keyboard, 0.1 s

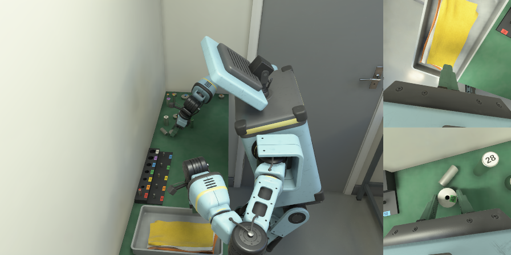R -102 1121 1447, -49 87 4, 9 0 100, 44. L 9 996 815, 0 100 0, -8 0 100, 0. Base. Camera 1148, 0 60 80, 100 0 0

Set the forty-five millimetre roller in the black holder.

R> d1 r6 s2 x10
